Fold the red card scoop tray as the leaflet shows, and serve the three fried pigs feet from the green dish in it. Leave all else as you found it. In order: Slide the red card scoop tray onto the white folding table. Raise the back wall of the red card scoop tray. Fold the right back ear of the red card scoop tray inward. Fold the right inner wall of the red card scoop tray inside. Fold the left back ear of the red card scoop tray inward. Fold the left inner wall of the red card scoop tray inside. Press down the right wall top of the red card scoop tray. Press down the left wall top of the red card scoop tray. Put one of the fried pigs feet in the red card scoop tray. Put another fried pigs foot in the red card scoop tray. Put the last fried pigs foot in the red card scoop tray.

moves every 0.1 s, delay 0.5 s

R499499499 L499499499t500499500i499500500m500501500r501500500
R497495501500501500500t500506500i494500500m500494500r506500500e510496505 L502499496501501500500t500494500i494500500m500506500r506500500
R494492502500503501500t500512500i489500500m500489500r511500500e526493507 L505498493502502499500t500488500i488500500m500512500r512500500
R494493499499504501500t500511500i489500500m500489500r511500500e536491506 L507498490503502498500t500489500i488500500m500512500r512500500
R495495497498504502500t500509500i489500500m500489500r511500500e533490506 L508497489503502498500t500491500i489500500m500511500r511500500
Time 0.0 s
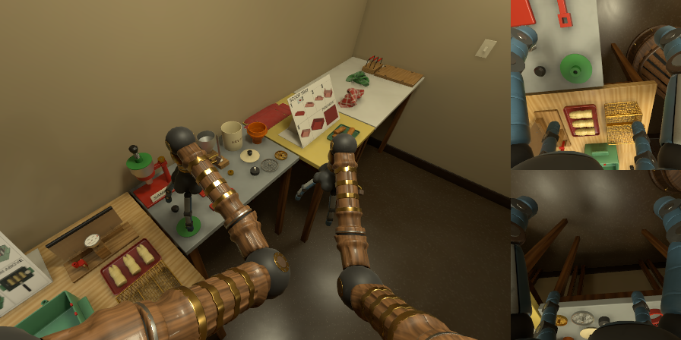C547 R572698398500600500400500507195t500390679i609500679m500609679r391500679e567661299 L449679381500600500600500493196t500610679i610500679m500390679r390500679e507641301

R494495498498504502500t500506500i489500500m500489500r511500500e527490507 L509497489503502499500t500494500i489500500m500511500r511500500
R493494499498504502500t500505500i489500500m500489500r511500500e522489508 L508498490503502499500t500495500i489500500m500511500r511500500
R493494499498504502500t500505500i489500500m500489500r511500500e517490508 L507498490503502498500t500495500i489500500m500511500r511500500
R493492500499504503500t500507500i489500500m500489500r511500500e514490508 L508497490504503498500t500493500i489500500m500511500r511500500
R487487500497508504500t500508500i489500500m500489500r511500500e519484513 L514494484506505497500t500492500i489500500m500511500r511500500e516496481
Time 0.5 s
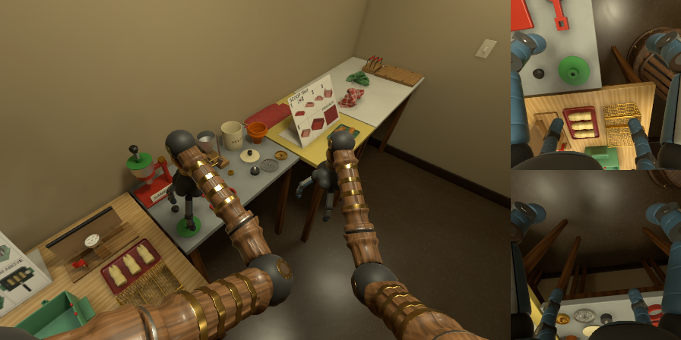C547 R570696398500600499401500512176t500402679i598500679m500598679r402500679e576660300 L451679378502600503600499490175t500597679i597500679m500403679r403500679e509642297

R480479500496513504500t500508500i489500500m500489500r511500500e523477519 L520490477510508495500t500491500i488500500m500512500r512500500e530485474
R477476500495515505500t500508500i489500500m500489500r511500500e520474521 L518485480512509495500t500491500i488500500m500512500r512500500e531479478
R475475500494516506500t500509500i489500500m500489500r511500500e513476521 L510482489512509495500t500491500i488500500m500512500r512500500e524477491
R474475501494516506500t500509500i488500500m500488500r512500500e507478520 L502477501512509494500t500491500i488500500m500512500r512500500e520470510
R474476502494516506500t500509500i488500500m500488500r512500500e503481517 L498470510512509494500t500491500i488500500m500512500r512500500e518461524
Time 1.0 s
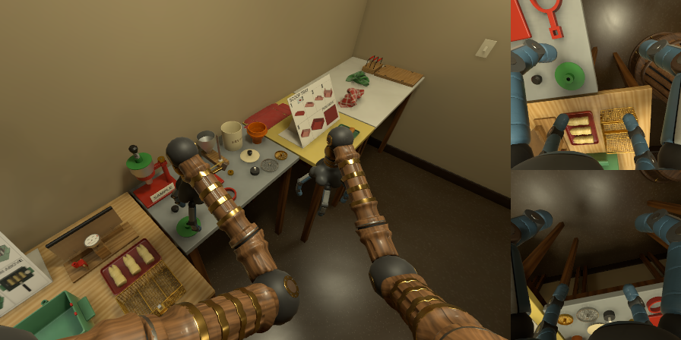C547 R566693398496600496402497520149t500412679i581500679m500581679r419500679e587655303 L457677373504599511599497485148t500587679i580500679m500420679r420500679e512644289

R474476502494516506500t500510500i488500500m500488500r512500500e503481516 L497463518511509495500t500490500i488500500m500512500r512500500e518449535
R474476501494516506500t500511500i487500500m500487500r513500500e505481515 L499459522511508495500t500488500i488500500m500512500r512500500e516438540
R475475500494516506500t500512500i487500500m500487500r513500500e506481514 L499459525511508495500t500488500i487500500m500513500r513500500e512431542
R475475499494516506500t500512500i487500500m500487500r513500500e506481513 L498460527511508496500t500488500i487500500m500513500r513500500e505428541
R474475500495516505500t500513500i494500500m500494500r506500500e506480513 L497462530511508495500t500487500i494500500m500506500r506500500e498428540
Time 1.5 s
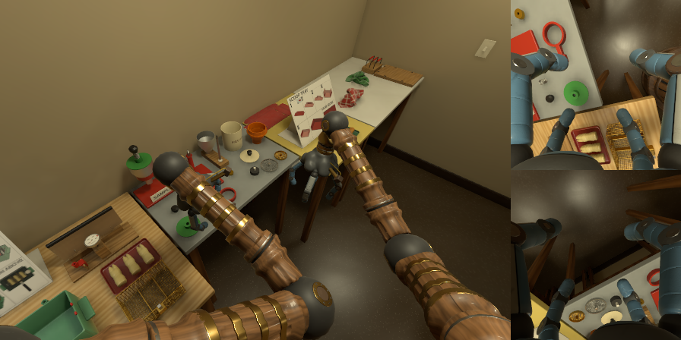C547 R553681399486598489413493548118t500426679i564500679m500564679r436500679e595644312 L463667369518593531594493467116t500573679i563500679m500437679r437500679e526633282

R474475501495516505500t500513499i494500499m500494499r506500499e507480512 L495465533511508495500t500487500i495500500m500505500r505500500e490430539
R474475500494516506500t500513499e507481511 L494473534512508495500i499500500m500501500r502500500e483452535
R474476500494516506500t500506498i488500497m500488497r512500497e508481510 L493482534513508495500t500494497i488500496m500512496r512500496e478481531
R474476500495515506500t500501500i499500500m500499500r501500500e508480510 L490491534513509494500t500498500i499500500m500501500r501500500e473499531
R475475500495515506500t500500501i500501500m500500501r500500501e508480509 L488498534513509494500t500496499i496500499m500504499r504500499e467505533
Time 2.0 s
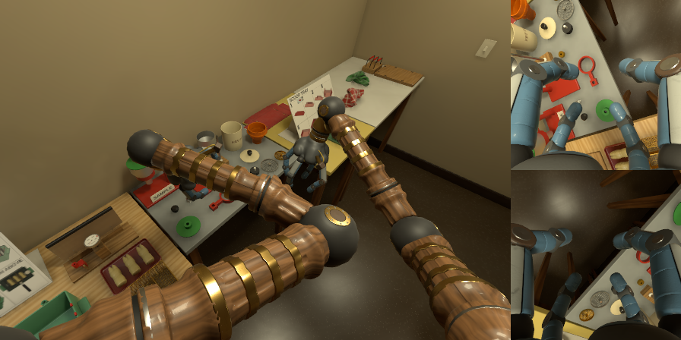C547 R539668399473595484432492573082t500444679i545500679m500545679r455500679e598635319 L464646383533583546587493450080t500555679i544500679m500456679r456500679e533600302

R474475500494516506500t500511497i488500495m500488495r512500495e502486507 L484503536513509494500t500489497i488500495m500512495r512500495e463509534
R475476500494516506500t500500501i502500501m500502501r498500501e495495505 L482506536513509494500t500498501i503500501m500497501r497500501e460511533
R482483500496511505500t500500501 L486505524509506496500
R491493499m500508503r492500503 L493503508504502498500t500505502
hold
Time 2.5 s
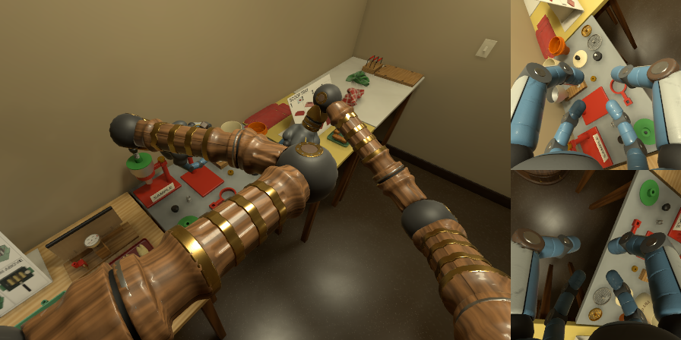C547 R526655400460591485457496590062t500456678i538500678m500538678r462500678e603625324 L461635403549567556577498436061t500543678i538500678m500462678r463500678e523579321

Li501500500
hold
R500499499 L500500499
R499499499
hold
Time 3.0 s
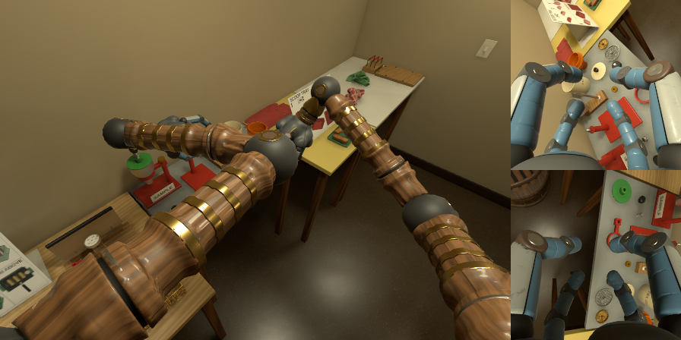C547 R518647400452587487475501597062t500459679i540500679m500540679r460500679e604622325 L456636416560554559569503428061t500541679i540500679m500460679r460500679e509582333

hold
hold
hold
R499499498 Le499506500
Le500518497
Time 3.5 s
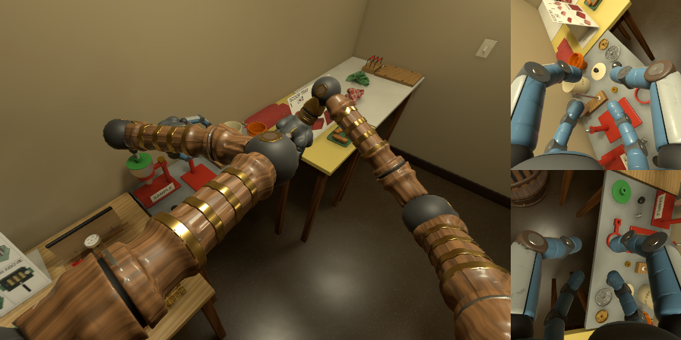C547 R518647400451586487475500597062t500459679i541500679m500540679r460500679e603622325 L456636416559554560569504428062t500541679i540500679m500459679r460500679e509583333

Le498530495
Le497534494
Le496533494
Le496532493
L499499499e494532493
Le492531493
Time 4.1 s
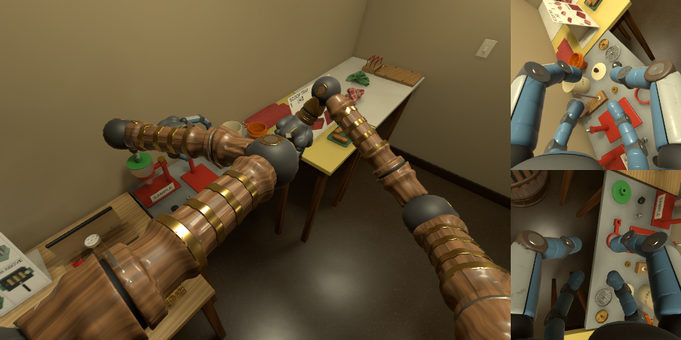C547 R517647400451586487475500597062t500459679i541500679m500540679r460500679e603622325 L456636416559554560569504428062t500541679i541500679m500459679r460500679e509586332

Le491531493
Le490530493
Le490529492
Le489525493
Le492518495
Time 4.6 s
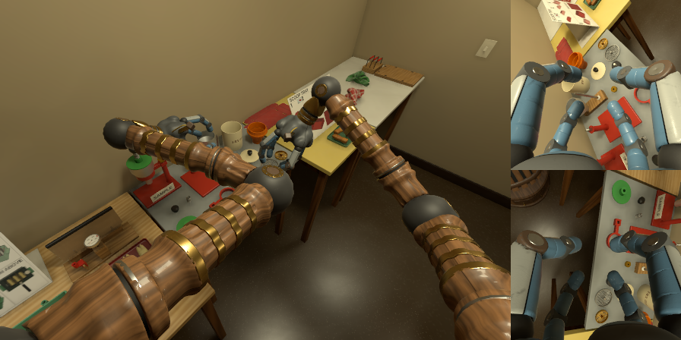C547 R517647400451586487475500597062t500459679i541500679m500540679r460500679e603622325 L456636416559555559569504428062t500541679i541500679m500459679r460500679e508603328

hold
hold
hold
hold
B501499500
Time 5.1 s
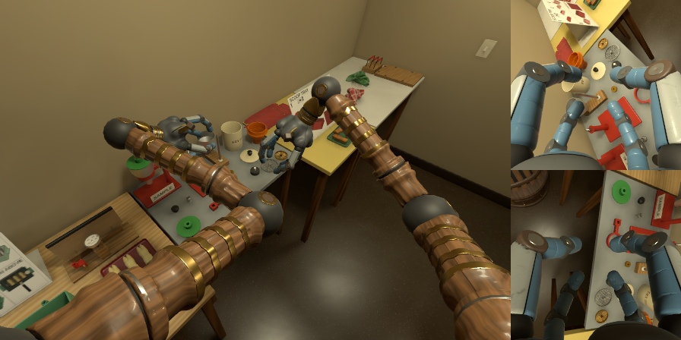C547 R517647400451586487475500597062t500459679i541500679m500540679r460500679e603622325 L456636416559555559569504428062t500541679i541500679m500459679r460500679e503619324

B503497501
B505494503
B508490504
B512486505
B515483506
B517479508
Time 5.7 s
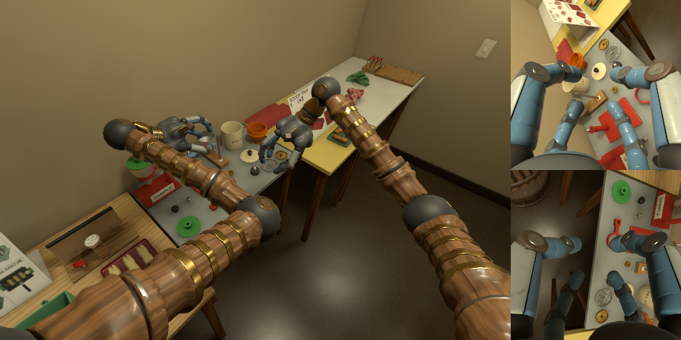C547 R517647400451586487475500597062t500459679i541500679m500540679r460500679e603622325 L456636416559554560569504428062t500541679i541500679m500459679r460500679e502621323

B520476509
B523474510
B525471511
B527468512
R500499499 B530465513
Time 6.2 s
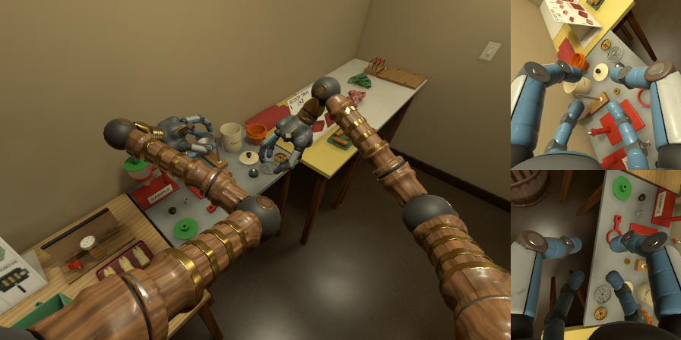C547 R518647400451586487475500597062t500459679i541500679m500540679r460500679e604622326 L456636416559554560569504428062t500541679i541500679m500459679r460500679e503621324

B532462514
B534460515
B536458516
B538456516
B540454517
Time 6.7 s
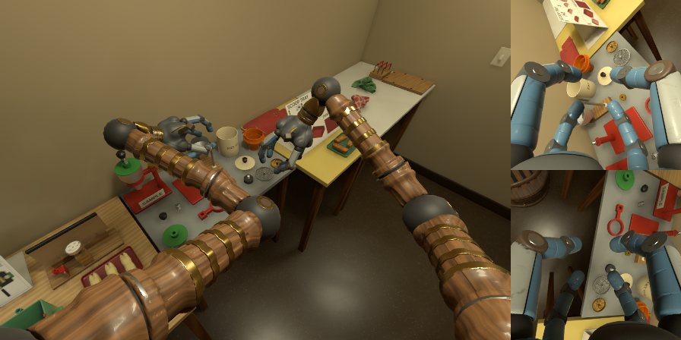C547 R518647400451586487475500597062t500459679i541500679m500540679r460500679e604622325 L456636416559554560569504428062t500541679i541500679m500459679r460500679e503621324

B541453518
B542451519
B543450519
L500499498 B544449519
B545449519
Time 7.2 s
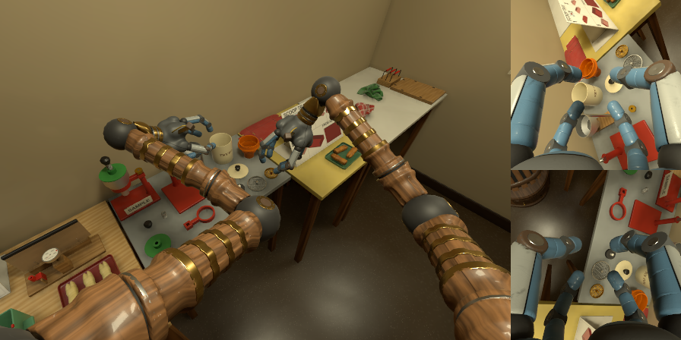C547 R518647400451586487475500597062t500459679i541500679m500540679r460500679e603622325 L456636416559554560569504428062t500541679i541500679m500459679r460500679e502621324

B545448520
B545447520
B545447520
B546448520
B545448520
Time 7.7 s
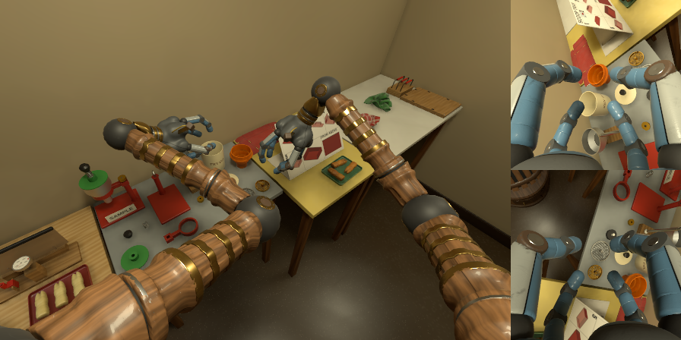C547 R517647400451586487475500597062t500459679i541500679m500540679r460500679e603622325 L456636416559554560569504428062t500541679i541500679m500459679r460500679e502621323

B545449519
B544450519
B543451519
B541452518
B540453517
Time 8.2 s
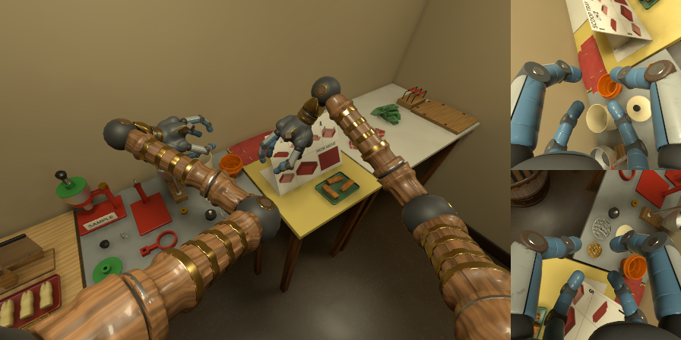C547 R517647400451586487475500597062t500459679i541500679m500540679r460500679e603622325 L456636416559554560569504428062t500541679i541500679m500459679r460500679e502621323

B539455517
B537457517
B535459515
B533461514
B531464514
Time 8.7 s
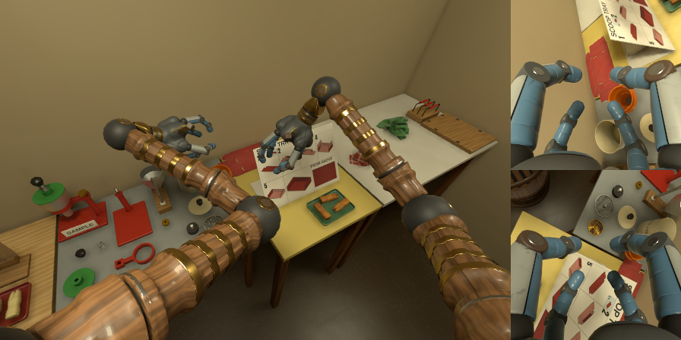C547 R517647400451586487475500597062t500459679i541500679m500540679r460500679e603622325 L456636416559554560569504428062t500541679i541500679m500459679r460500679e502621323

B529467513
B526469512
B524472510
B521475509
B518478508
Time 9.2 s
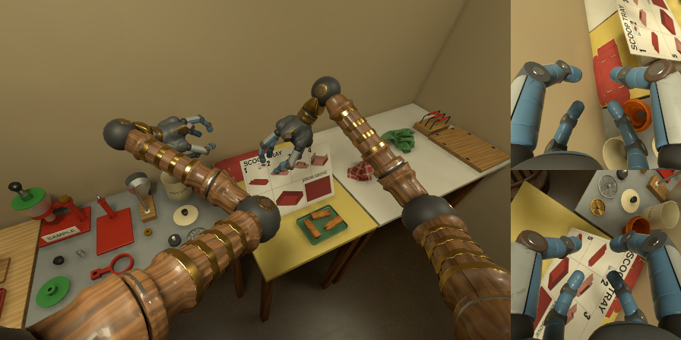C547 R517647400451586487475500597062t500459679i541500679m500540679r460500679e603622325 L456636416559554560569504428062t500541679i541500679m500459679r460500679e502621323

B516481507
B513485506
B510488505
B507492503
B504495502
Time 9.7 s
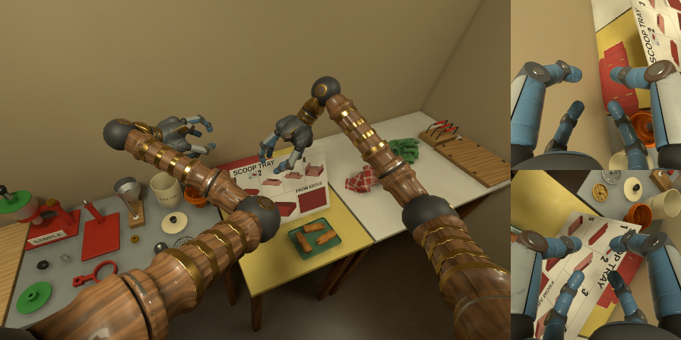C547 R517647400451586487475500597062t500459679i541500679m500540679r460500679e603622325 L456636416559554560569504428062t500541679i541500679m500459679r460500679e502621323

hold
B501497501
B502493502
B503488504
B504484505
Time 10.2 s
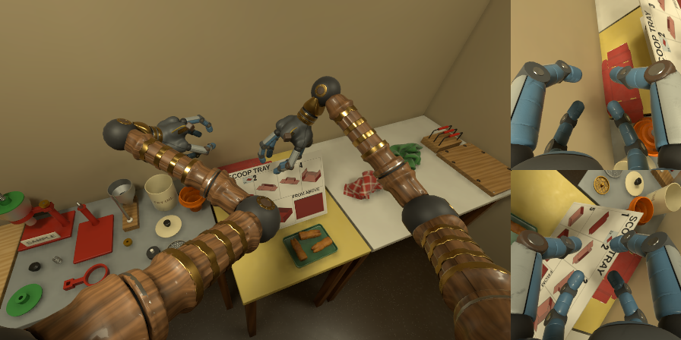C547 R517647399451586487475500597062t500459679i541500679m500540679r460500679e603622325 L455636416559554560569504428062t500541679i541500679m500459679r460500679e502621323

B505480505
B506476507
B507472509
B508467510
B509464511
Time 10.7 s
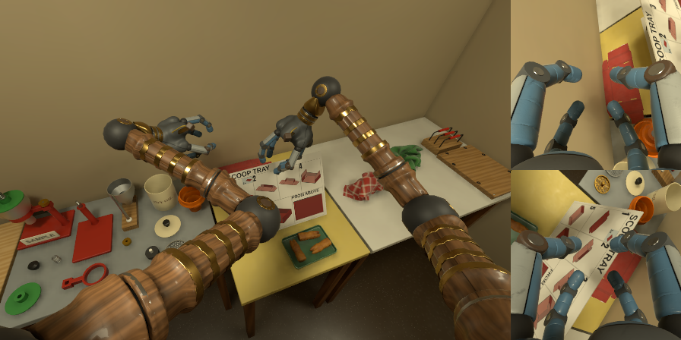C547 R518647400452587487475500597062t500459679i541500679m500540679r460500679e604622325 L456636416559554560569504428062t500541679i541500679m500459679r460500679e503621324

B510460512
B511457513
B512453514
B513450514
B514447515
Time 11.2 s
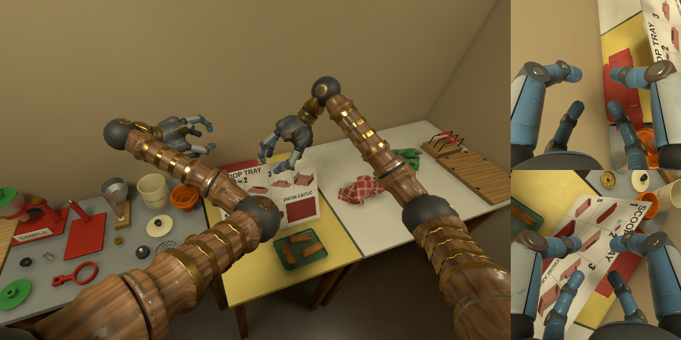C547 R518647400451586487475500597062t500459679i541500679m500540679r460500679e604622325 L456636416559554560569504428062t500541679i541500679m500459679r460500679e503621323

B515445517
B515443518
B515441518
B516438518
B517437519
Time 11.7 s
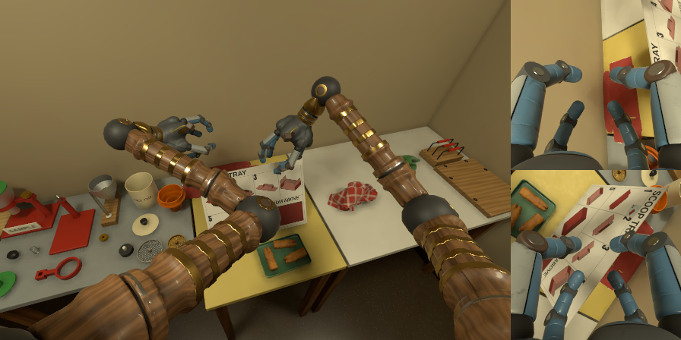C547 R518647400451586487475500597062t500459679i541500679m500540679r460500679e604622325 L456636416559554560569504428062t500541679i541500679m500459679r460500679e503621323

B517436519
B517434519
B518433520
B518433521
B517433520
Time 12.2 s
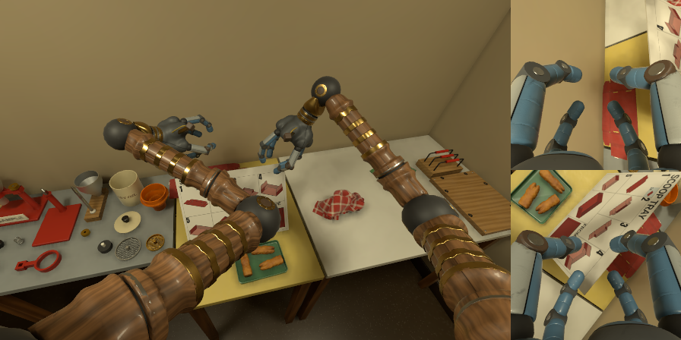C547 R518647400451586487475500597062t500459679i541500679m500540679r460500679e604622325 L456636416559554560569504428062t500541679i541500679m500459679r460500679e503621323

B517433520
B518434520
B518435520
B517435519
B516436519
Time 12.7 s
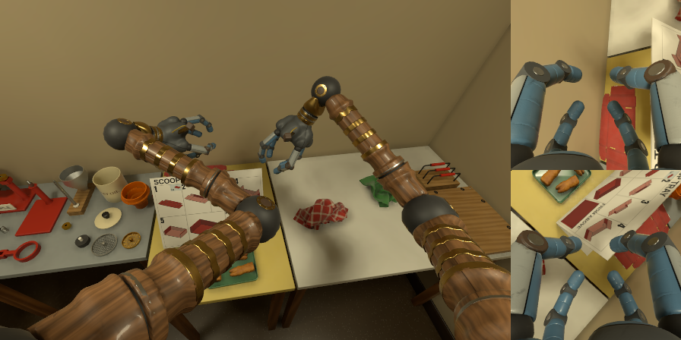C547 R517647400451586487475500597062t500459679i541500679m500540679r460500679e603622325 L456636416559554560569504428062t500541679i541500679m500459679r460500679e502621323

B516438519
B516440518
B515442517
B515444517
B514447516
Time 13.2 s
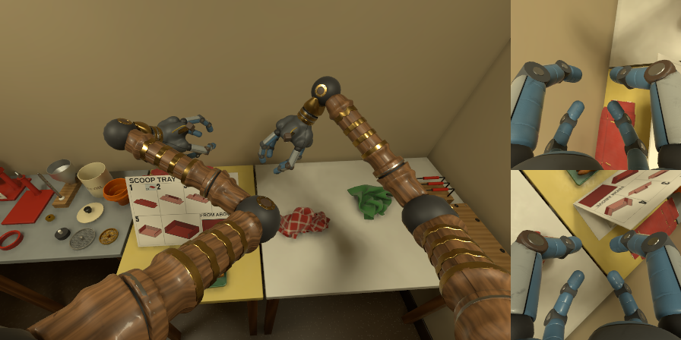C547 R517647400451586487475500597062t500459679i541500679m500540679r460500679e603622325 L456636416559554560569504428062t500541679i541500679m500459679r460500679e502621323

B513450515
B512452514
B512455514
B511459513
B509463511
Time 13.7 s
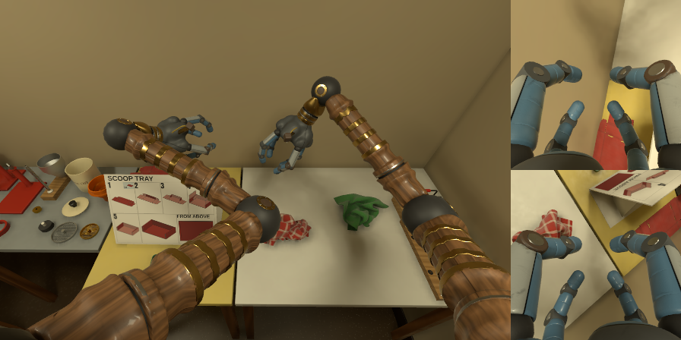C547 R517647400451586487475500597062t500459679i541500679m500540679r460500679e603622325 L456636416559554560569504428062t500541679i541500679m500459679r460500679e502621323

B508467510
B507471509
B507474507
B506478506
B504483505
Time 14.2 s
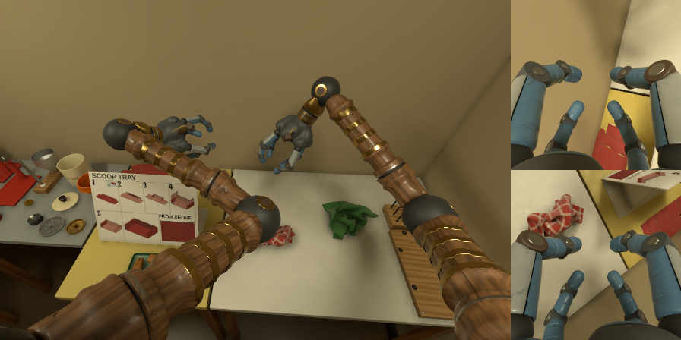C547 R517647400451586487475500597062t500459679i541500679m500540679r460500679e602622325 L455636416559554560569504428062t500541679i541500679m500459679r460500679e502621323

B503488504
B502492503
B501496502
hold
hold
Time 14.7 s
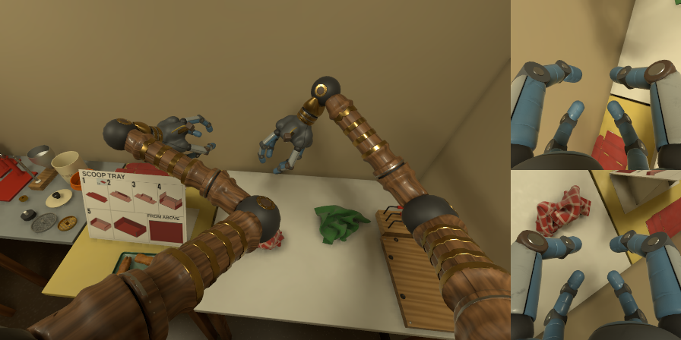C547 R517647400451586487475500597062t500459679i541500679m500540679r460500679e603622325 L455636416559554560569504428062t500541679i541500679m500459679r460500679e502621323

hold
hold
hold
B503499500
B510498500
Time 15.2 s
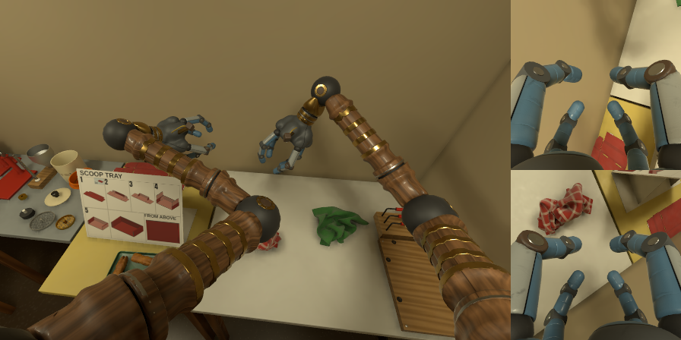C547 R517647400451586487475500597062t500459679i541500679m500540679r460500679e603622325 L455636416559554560569504428062t500541679i541500679m500459679r460500679e502621323

B519496500
B527494500
B532493500
B535492500
B534492500
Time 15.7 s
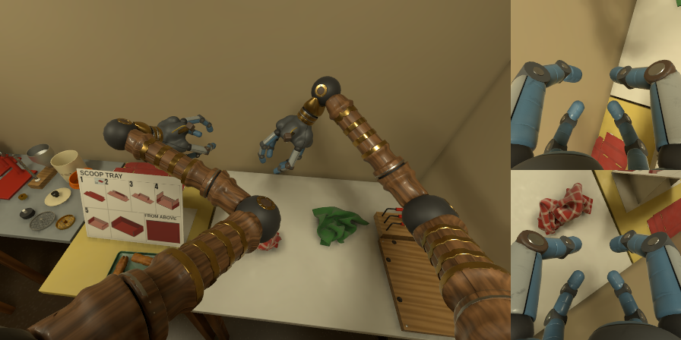C547 R517647400451586487475500597062t500459679i541500679m500540679r460500679e603622325 L456636416559554560569504428062t500541679i541500679m500459679r460500679e502621324

B529493500
B523495500
B515497500
hold
hold
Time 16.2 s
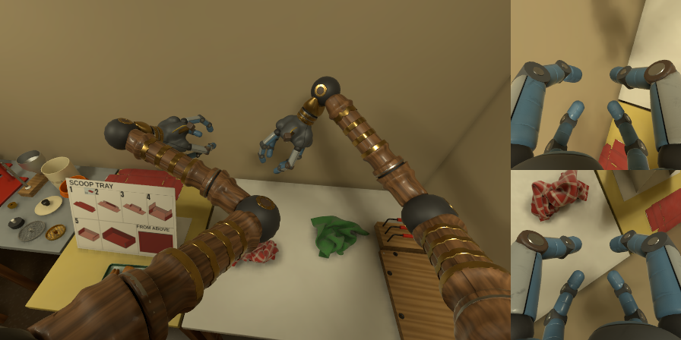C547 R517648400451586487475501597062t500459679i541500679m500540679r460500679e603622325 L456637416559554559569503428062t500541679i541500679m500459679r460500679e502621323

hold
hold
hold
hold
hold
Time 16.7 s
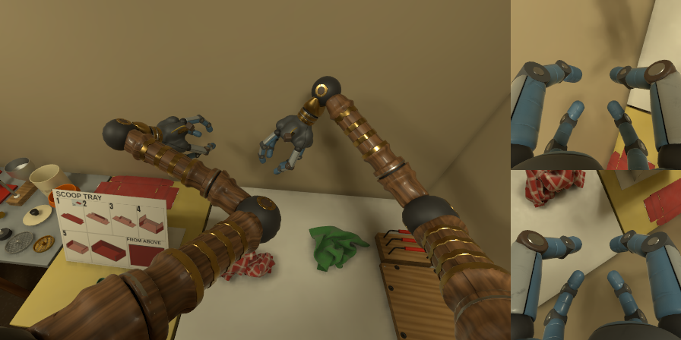C547 R517647399451586487475500597062t500459679i541500679m500540679r460500679e603622323 L456636415559554560569504428062t500541679i541500679m500459679r460500679e502621322

hold
hold
hold
L499500499
R499505499e498503502 L499505499e498505501
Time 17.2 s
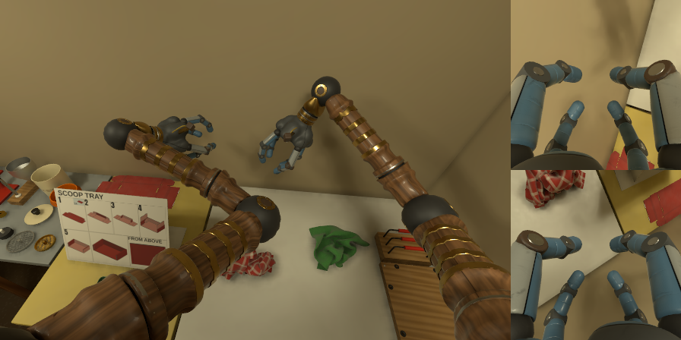C547 R517647400451586487475500597062t500459679i541500679m500540679r460500679e603622325 L456636416559554559569504428062t500541679i541500679m500459679r460500679e502621323

R499513499e498512502 L499513499e499513501
R500520499e497519502 L499520499e499520501
R500523499e497521501 L500523499e498523500
R499524499e498520501 L500524499e498523499
R499520498e498519502 L499521498e499521501
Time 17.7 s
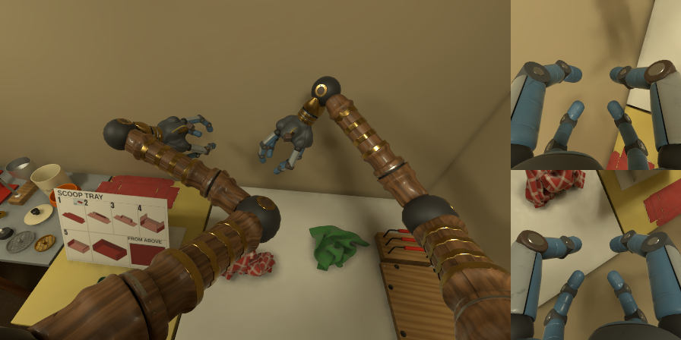C547 R517647400451586487475500597062t500459679i541500679m500540679r460500679e603622325 L456636416559554560569504428062t500541679i541500679m500459679r460500679e502621323

R499513498e498516504 L499514498e499517503
Le499509503
hold
hold
hold
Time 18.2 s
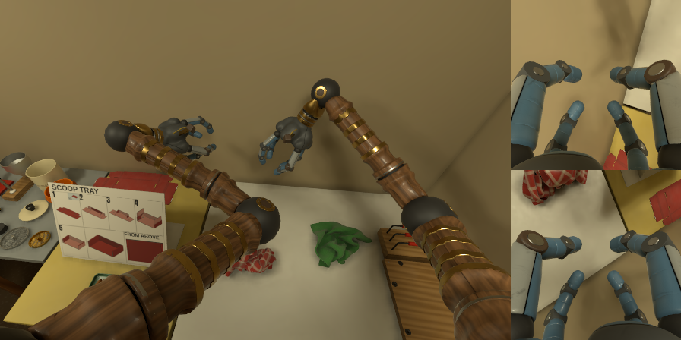C547 R517649400451586487475500597062t500459679i541500679m500540679r460500679e603623325 L456638416559554560569504428062t500541679i541500679m500459679r460500679e502622323

hold
R501505502 L483497504502500503500
R502510504 L466494509504499507500
R502512505 L458494510505499509500
R502512505 L459494510506499508500
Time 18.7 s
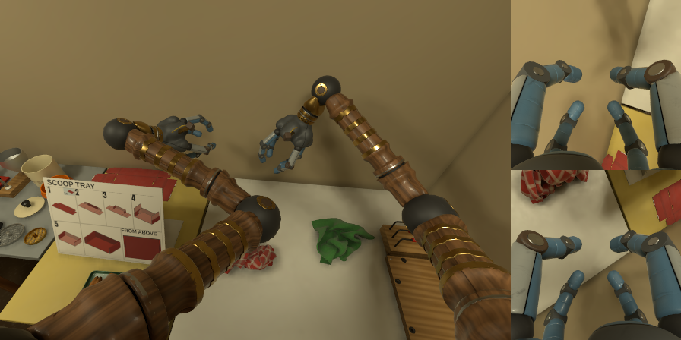C547 R517647400451586487475500597062t500459679i541500679m500540679r460500679e603622325 L456636416559554560569504428062t500541679i541500679m500459679r460500679e502621323

R502511504 L459493510506499508500e475501514
R503511504500501500500 L460493509506498508500e476499513
R503511504 L461493509506498508500e477501511
R503512505 L461494509505498509500e475502511
R503512505 L461493510505499509500e474502510
